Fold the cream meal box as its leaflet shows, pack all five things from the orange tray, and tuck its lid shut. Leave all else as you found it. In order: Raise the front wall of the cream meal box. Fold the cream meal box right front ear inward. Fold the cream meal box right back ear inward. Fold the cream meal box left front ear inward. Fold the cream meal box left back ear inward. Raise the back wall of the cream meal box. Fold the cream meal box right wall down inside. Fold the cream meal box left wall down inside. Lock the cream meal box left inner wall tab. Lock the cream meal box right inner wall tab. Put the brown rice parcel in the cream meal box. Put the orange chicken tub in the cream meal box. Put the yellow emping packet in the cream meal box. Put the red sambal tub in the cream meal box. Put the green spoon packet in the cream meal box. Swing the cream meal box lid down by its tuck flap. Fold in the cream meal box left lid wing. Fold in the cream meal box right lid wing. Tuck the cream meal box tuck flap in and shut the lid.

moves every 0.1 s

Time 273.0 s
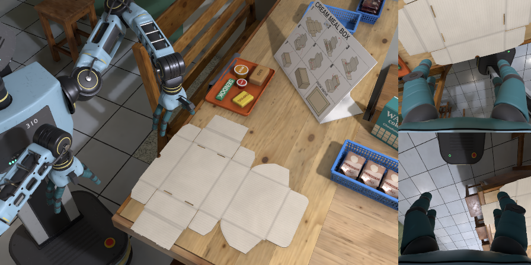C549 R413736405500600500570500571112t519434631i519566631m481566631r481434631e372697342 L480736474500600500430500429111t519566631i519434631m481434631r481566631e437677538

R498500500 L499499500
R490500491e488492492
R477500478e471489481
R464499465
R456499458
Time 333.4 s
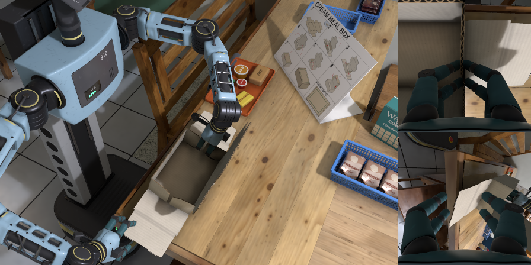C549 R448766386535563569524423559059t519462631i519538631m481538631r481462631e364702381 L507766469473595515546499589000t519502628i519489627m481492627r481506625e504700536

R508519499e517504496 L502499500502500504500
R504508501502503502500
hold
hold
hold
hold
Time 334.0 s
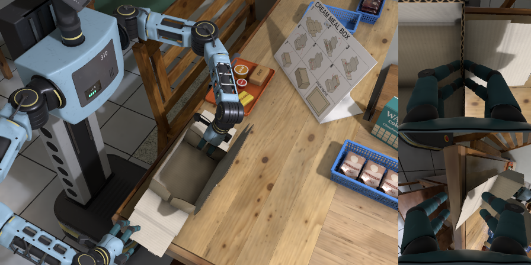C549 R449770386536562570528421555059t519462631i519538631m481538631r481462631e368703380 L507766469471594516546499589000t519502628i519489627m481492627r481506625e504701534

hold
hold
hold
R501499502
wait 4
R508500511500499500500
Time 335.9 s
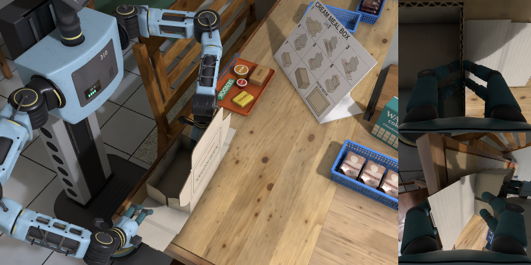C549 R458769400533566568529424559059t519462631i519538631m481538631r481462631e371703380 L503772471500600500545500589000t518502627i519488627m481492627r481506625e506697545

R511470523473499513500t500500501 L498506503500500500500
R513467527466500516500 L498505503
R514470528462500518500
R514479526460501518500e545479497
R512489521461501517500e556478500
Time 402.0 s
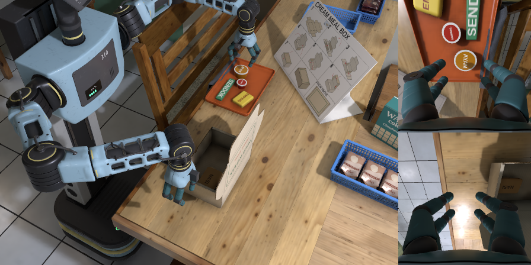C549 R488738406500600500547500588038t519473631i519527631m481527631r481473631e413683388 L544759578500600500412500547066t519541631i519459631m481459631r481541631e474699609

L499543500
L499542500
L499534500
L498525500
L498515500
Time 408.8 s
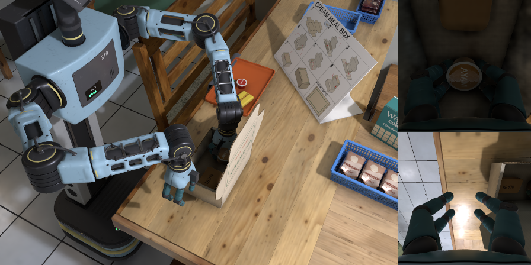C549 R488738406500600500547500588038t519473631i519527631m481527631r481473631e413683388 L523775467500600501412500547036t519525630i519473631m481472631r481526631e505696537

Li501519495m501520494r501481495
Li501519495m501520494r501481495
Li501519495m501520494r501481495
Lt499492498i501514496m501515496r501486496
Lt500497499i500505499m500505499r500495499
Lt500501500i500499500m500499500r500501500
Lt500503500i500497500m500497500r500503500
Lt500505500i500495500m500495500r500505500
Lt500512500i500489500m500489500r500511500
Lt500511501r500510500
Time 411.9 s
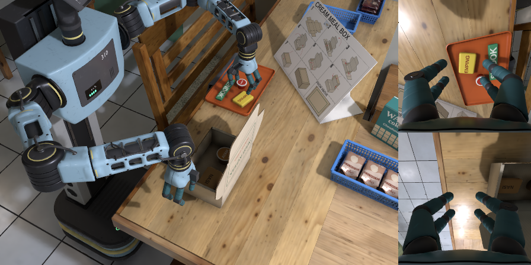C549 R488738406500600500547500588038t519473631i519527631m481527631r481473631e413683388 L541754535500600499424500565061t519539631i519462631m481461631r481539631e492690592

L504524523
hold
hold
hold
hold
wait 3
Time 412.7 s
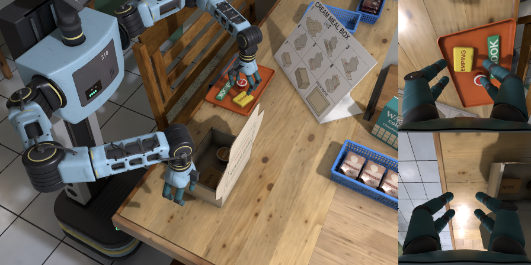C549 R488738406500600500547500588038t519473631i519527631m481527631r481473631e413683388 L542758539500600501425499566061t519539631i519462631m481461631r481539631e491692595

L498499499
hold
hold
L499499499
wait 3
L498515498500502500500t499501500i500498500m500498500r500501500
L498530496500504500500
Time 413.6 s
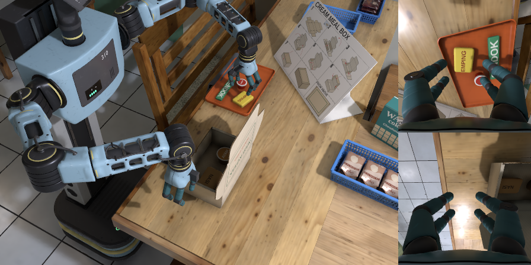C549 R488738406500600500547500588038t519473631i519527631m481527631r481473631e413683388 L542759538500600501425499566061t519539631i519461631m481461631r481539631e491692594

L498541496500504500500t500501500
L499541497
L498534499
L498525500
L498515501
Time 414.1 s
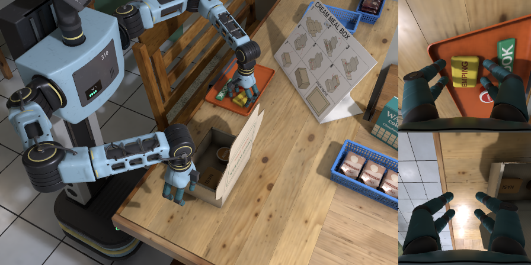C549 R488738406500600500547500588038t519473631i519527631m481527631r481473631e413683388 L542773537499600501427499569064t519540631i519460631m481460631r481539631e493696592

Le501499498
hold
hold
hold
hold
Lt500495500i500505500m500505500r500495500
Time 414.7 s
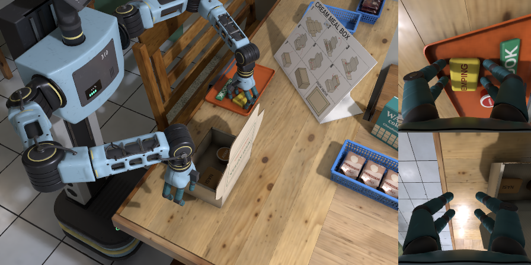C549 R488738406500600500547500588038t519473631i519527631m481527631r481473631e413683388 L542775538500600501427499569064t519540631i519460631m481460631r481539631e493696591

hold
Lt500495500i500505500m500505500r500495500
Lt500495500i500505500m500505500r500495500
Lt500495500i500505500m500505500r500495500
Lt499500500i500501500m500505500r500495500
Lt500497499i500505499m500505499
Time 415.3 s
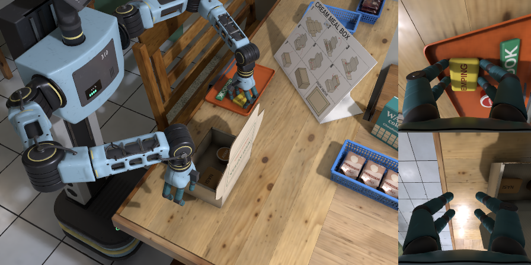C549 R488738406500600500547500588038t519473631i519527631m481527631r481473631e413683388 L542775538500600501427499569052t518534631i519465631m481466631r481534631e493696591

Lt500492498i500514498m500513498r500488498
Lt500486497i500521496m500521496r500480496
Lt500486497i500521496m500521495r500479495
L499498500
L499492500
L499484499
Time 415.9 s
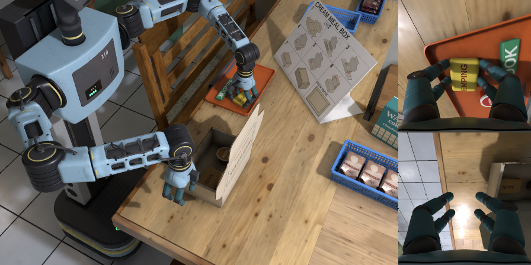C549 R488738406500600500547500588038t519473631i519527631m481527631r481473631e413683388 L542775538500600501427499569048t519532630i519467631m481467631r481532631e493695592

L499469499
L499458499
L499464500
L499477500
L499490500
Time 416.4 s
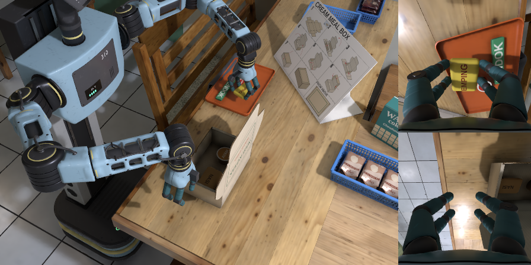C549 R488738406500600500547500588038t519473631i519527631m481527631r481473631e413683388 L542763537500600501427500569048t519532630i519467631m481467631r481532631e492693593

hold
hold
hold
L495475490500498500500
L491454477500497500500e505486491
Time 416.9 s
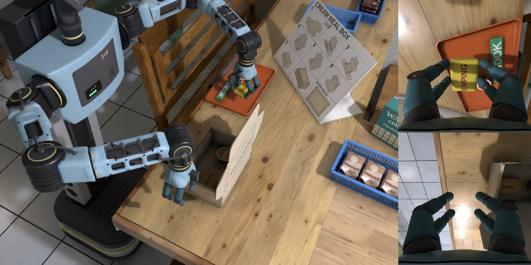C549 R488738406500600500547500588038t519473631i519527631m481527631r481473631e413683388 L542761537500600501427499568048t519532630i519467631m481467631r481532631e492693593

L483453454500494500500e513481478
L476467433500493500500e521480463
L471484418500491500500e526482450
L469493411500491500500e527485439
L467497409500491500500e524487433
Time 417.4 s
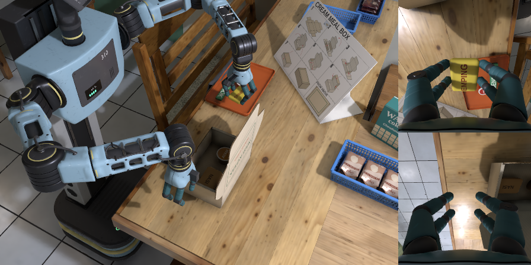C549 R488738406500600500547500588038t519473631i519527631m481527631r481473631e413683388 L534749513500600501421500561048t519532630i519467631m481467631r481532631e499686580

L466498408499491500500e520489427
L466498408499491500500e514491423
L466498407499491500500e508495419
L466499407499491500500e501500416
L466499407498492500500e493502414
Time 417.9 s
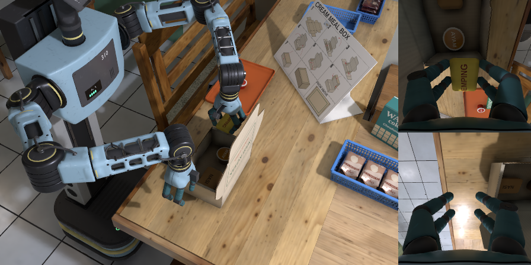C549 R488738406500600500547500588038t519473631i519527631m481527631r481473631e413683388 L522748477500600502414499551048t519532630i519467631m481467631r481532631e504682550

L465499407e485507413
L466502410e477512413
L470520423e474520423
L477540440
L485550463
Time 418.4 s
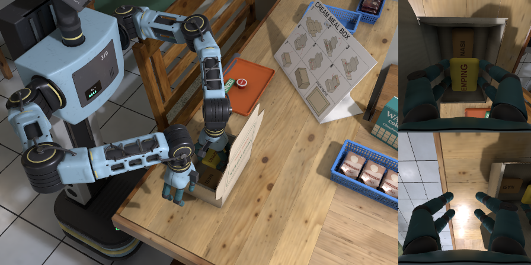C549 R488738405500600500547500588038t519473631i519527631m481527631r481473631e413683388 L510752444499600502412498547048t519532630i519467631m481467631r481532631e497687518

L492548482
L497538494
L499527499499500499500
L499516501
hold
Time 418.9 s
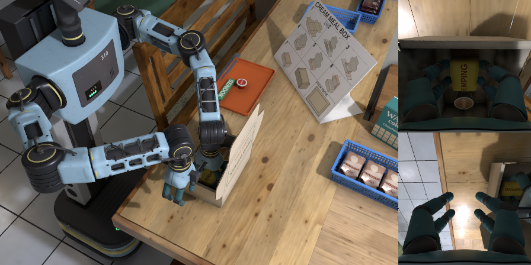C549 R488738406500600500547500588038t519473631i519527631m481527631r481473631e413683388 L508767439499600501412499547048t519532630i519467631m481467631r481532631e494696512

hold
hold
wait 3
L500500502
L501500503
Lt500488498
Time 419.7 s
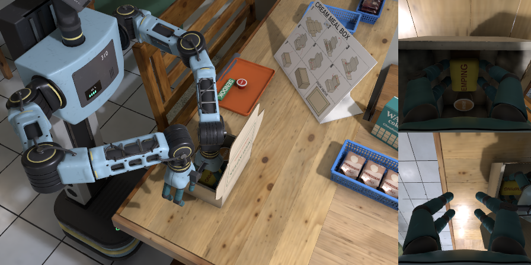C549 R488738406500600500547500588038t519473631i519527631m481527631r481473631e413683388 L508768439500600501412500547048t519532630i519467631m481467631r481532631e494696513

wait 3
Lt500494499i500510498m500510498r500490498
Lt500499500i500499500m500499500r500499500
Lt500502500i500498500m500498500r500502500
Lt500504500i500496500m500496500r500504500
hold
hold
Li500499500r500502500
Lt500501500
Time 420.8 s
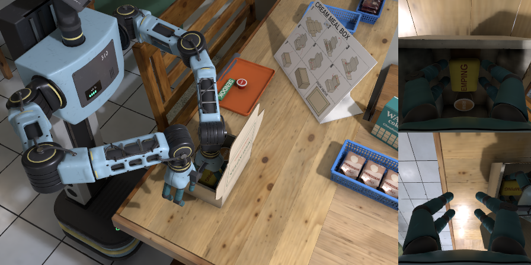C549 R488738406500600500547500588038t519473631i519527631m481527631r481473631e413683388 L509768439500600501412499547057t519536631i519463631m481463631r481536631e494696513

L499495501
L499488501
L500468504
L502442508e503469510
L507434525500501500500
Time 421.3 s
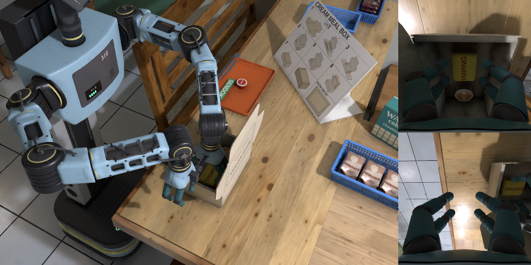C549 R488738405500600500547500588038t519473631i519527631m481527631r481473631e413683388 L509757440500600500412500547058t519537631i519463631m481463631r481537631e495692514

L515445552500504500500
L522466577500511500500
L527484593500522501500e525487587
L528495600501531501500e517495592
L528500602501536501500e507499593
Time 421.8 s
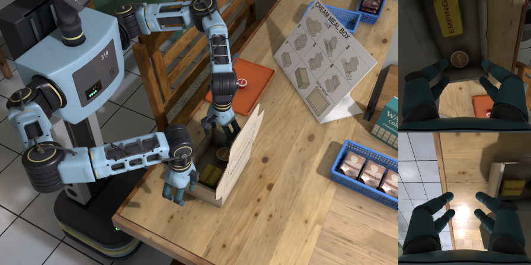C549 R488738406500600500547500588038t519473631i519527631m481527631r481473631e413683388 L518746470501600499425501566058t519537631i519463631m481463631r481537631e504682542

L527501602501539501500
L527502602502539501500
L528502602502540501500
L528502602502540501500e476515576
L528503602501540501500e470514570
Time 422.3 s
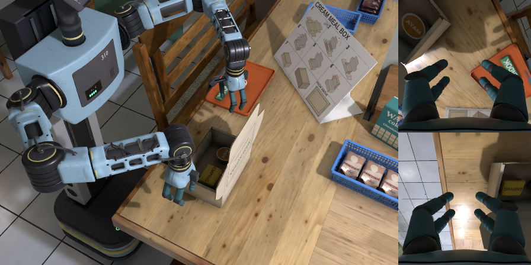C549 R488738406500600500547500588038t519473631i519527631m481527631r481473631e413683388 L530746510500600499469501595058t519537631i519463631m481463631r481537631e500686577

L528503602501540500500
L528503602501540500500
L528503602502540500500
L526512594502535500500
L522529581502527500500
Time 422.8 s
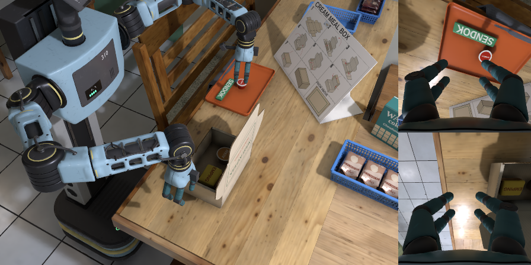C549 R488738406500600500547500588038t519473631i519527631m481527631r481473631e413683388 L541749548500600499520501598058t519537631i519463631m481463631r481537631e486693600

L515535560502517500500
L508528538
L503516520
hold
hold
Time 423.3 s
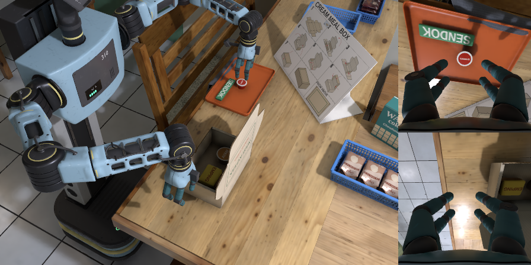C549 R488738406500600500547500588038t519473631i519527631m481527631r481473631e413683388 L544757560500600500530500595058t519537631i519463631m481463631r481537631e482696604

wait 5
L499499499
L498498498
hold
hold
hold
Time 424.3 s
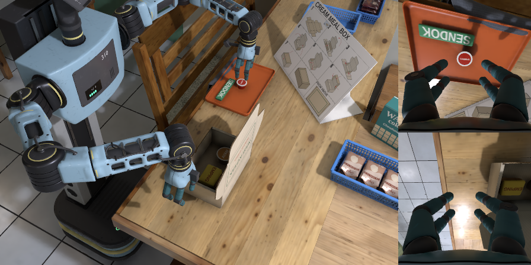C549 R488738406500600500547500588038t519473631i519527631m481527631r481473631e413683388 L544757560500600500530500595058t519537631i519463631m481463631r481537631e482696604

hold
L499508499t500495500i500505500m500505500r500495500
L499517499
L499524499t500495500i500505500m500505500r500495500
L499527498t500499500i500502500m500502500r500498500
L498530499t500495500i500509499m500509499r500491499
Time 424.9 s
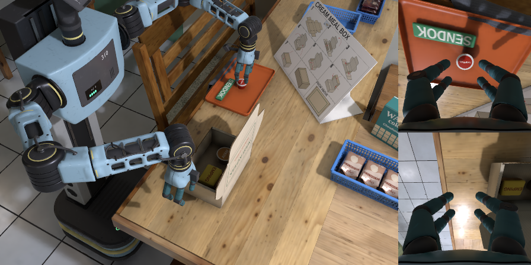C549 R488738406500600500547500588038t519473631i519527631m481527631r481473631e413683388 L545764560500600500530500595048t519532631i519467631m481467631r481533631e483697603

L498533499t500498500i500504500m500504500r500496500
L498530500t500492499i500511498m500511498r500489498
L498524500t500501501i500498501m500498501r500502501
L498515500t500502501
Lm500495501
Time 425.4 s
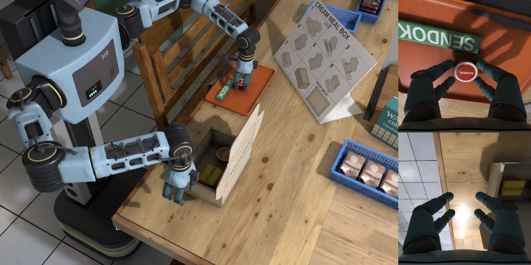C549 R488738406500600500547500588038t519473631i519527631m481527631r481473631e413683388 L544775560500600500530500595040t519529631i519473631m481472631r481527631e484698602

Lm500497500
hold
hold
Lt500494500i500505500m500505500r500494500
hold
Lt500494500i500505500m500505500
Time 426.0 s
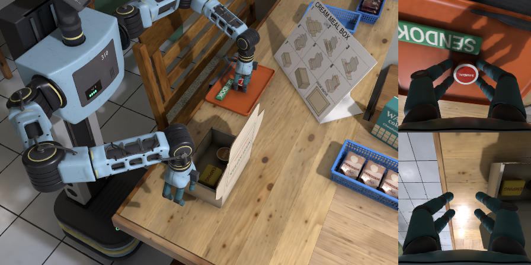C549 R488738406500600500547500588038t519473631i519527631m481527631r481473631e413683388 L544776559500600500530500595037t519526631i519473631m481473631r481526631e484699602

Lt500494500i500506500m500505500r500494500
Lt500494500i500506500m500505500r500494500
Lt500494500i500506500m500505500r500494500
Lt500494500i500506500m500505500r500494500
Lt500494500i500506500m500505500r500494500
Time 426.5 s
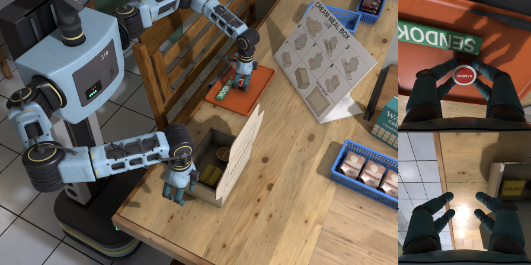C549 R488738406500600500547500588038t519473631i519527631m481527631r481473631e413683388 L544776560500600500530500595021t519518632i519480631m481479631r481518631e484699602

Lt500494500i500506500m500505500r500494500
Lt500498499i500502499m500502499r500498499
Lt500494497i500509496m500509497r500491496
Lt500490496i500517493m500516494r500484493
L499498500t500487495i500521491m500521492r500479491
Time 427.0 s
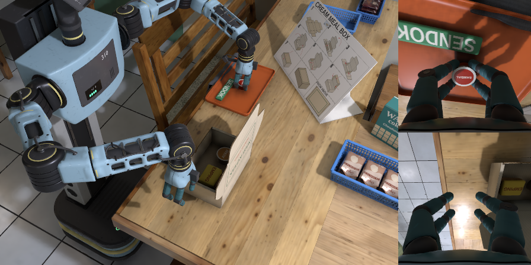C549 R488738406500600500547500588038t519473631i519527631m481527631r481473631e413683388 L544776560500600500530500595012t519513630i519484631m481482631r481515631e484699602

L499492500t500489495i500519492m500519492
L499483500
L499468499
L499458499t499491496
L499464499
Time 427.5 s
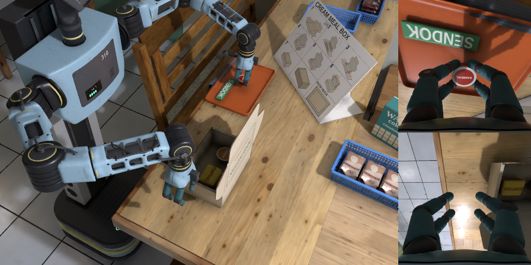C549 R488738406500600500547500588038t519473631i519527631m481527631r481473631e413683388 L544768559500600500530500595010t520512630i519485630m481484630r481514631e483698603

L499477500500501500500
hold
L499496500
hold
hold
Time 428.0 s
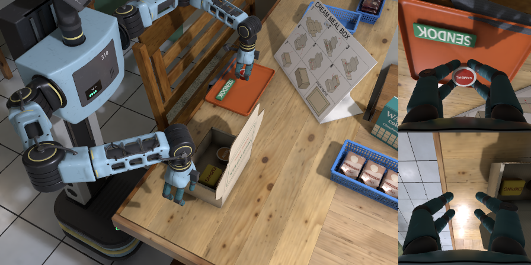C549 R488738406500600500547500588038t519473631i519527631m481527631r481473631e413683388 L544762559500600500531500595010t519512630i519485630m481484630r481514631e482697604

L497476491500491500500e503493496
L494456479500481500500e506489493
L489454457500470500500e514485486
L484468437501462500500e523483476
L481483424501457500500
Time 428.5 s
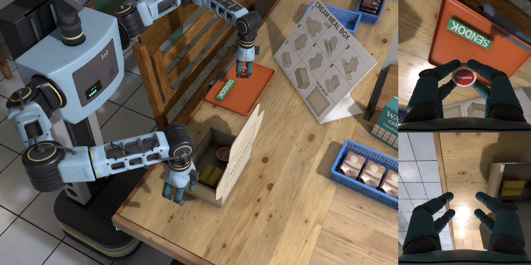C549 R488738406500600500547500588038t519473631i519527631m481527631r481473631e413683388 L541750546500600501500499600010t519512630i519485630m481484630r481514631e485694601

L480492417500454500500
L479496415499453500500
L478498414499453500500
L477498413499453500500e530486442
L477498413499454500500e527486436
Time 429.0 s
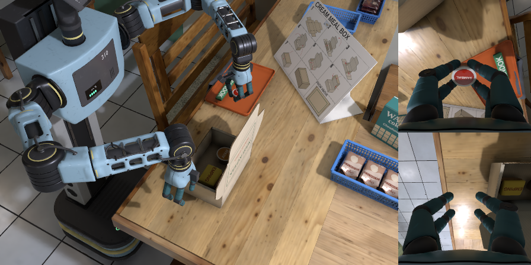C549 R488738406500600500547500588038t519473631i519527631m481527631r481473631e413683388 L534749513500600501440499580010t519512630i519485630m481484630r481514631e498688583

L477498412499455499500e522486432
L478498412499459499500
L477499411499470499500
L477503411
L480522423e502510428
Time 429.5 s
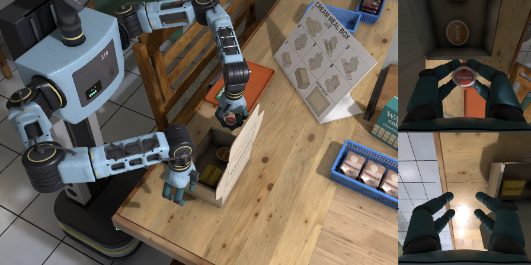C549 R488738406500600500547500588038t519473631i519527631m481527631r481473631e413683388 L526749479500600502412499548010t519512630i519485630m481484630r481514631e505684554

L484541440e499518442
L489551463
L494549482
L497538494t499492497i501518492m501518492r501481491
L498527499
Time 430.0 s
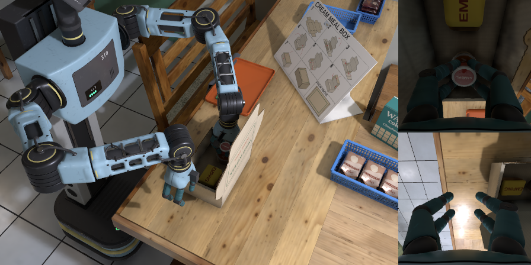C549 R488738406500600500547500588038t519473631i519527631m481527631r481473631e413683388 L523766467500600501412499547010t519512630i519485630m481484630r481514631e505691538

L499516501
Li501517492m501517492r501481491
Li501517492m501517492r501481491
Li501517492m501517492r501481491
Li501517493m501517493r501481492
Li501517493m501517493r501481492
Li501517493m501517493r501481492
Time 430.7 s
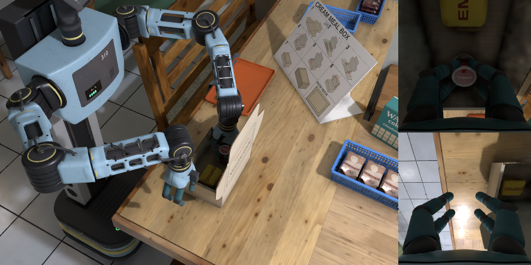C549 R488738406500600500547500588038t519473631i519527631m481527631r481473631e413683388 L523769467500600501412500547010t519512630i519486630m481484630r481514631e505693538

Li501517493m501517493r501481491
Li501517493m501517493r501481491
L500499501i502517493m502517493r501481491
Li502517493m502517493r502481491
Li502517493m502517493r502481491
Li502517493m502517493r502481491
L499500501i502517493m502517493r502481491
Li502517493m502517493r502481491
Lt498492497i502517493m502517493r502481491
Lt499496499i501509497m501509497r501490496
Lt501500500i500500499m500501500r500501500
Lt500502500i500498500m500498500r500502500
Lt500504500i500496500m500496500r500504500
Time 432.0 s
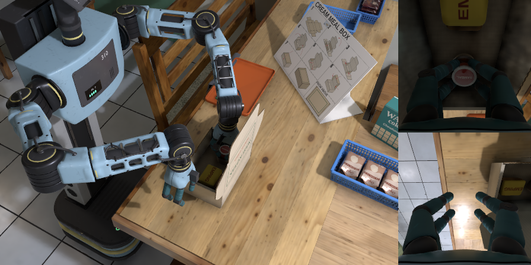C549 R488738406500600500547500588038t519473631i519527631m481527631r481473631e413683388 L523769467500600501412500547013t520514631i519484630m481483631r481516631e505693538

Lt499512500i500490500m500489500r500510500
Lt499514500i500488500m500487500r500511500
Lt499510500i500491500m500491500
Lt500504500i500497500m500498500r500503500
L500495501
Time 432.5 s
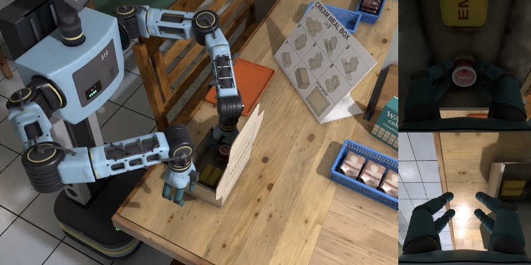C549 R488738406500600500547500588038t519473631i519527631m481527631r481473631e413683388 L523769467500600501412500547038t519527631i519473631m481471631r481527631e505693538

L500488501t500499500
L500468502
L499443505e498473510
L500432516500505500500
L500441533500514500500
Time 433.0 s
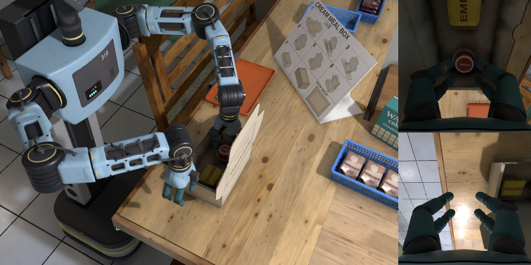C549 R488738406500600500547500588038t519473631i519527631m481527631r481473631e413683388 L523755468500600500412500548037t519526631i519473631m481473631r481527631e505687542

L501461545500526501500
L502480550501538501500
L502493550501546501500e498500544
L502498548501550501500e496503544
L501500547501552500500e495505541
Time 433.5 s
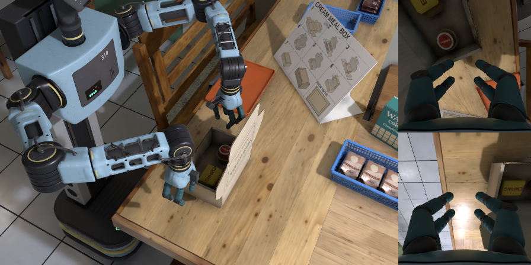C549 R488738406500600500547500588038t519473631i519527631m481527631r481473631e413683388 L524746486500600500444500583037t519526631i519473631m481473631r481527631e504684560

L501501547501552500500e493506541
L501501547501553501500e491507540
L501501547501553501500e489507539
L502502547501553501500e487508539
L501502547501553500500e485507538
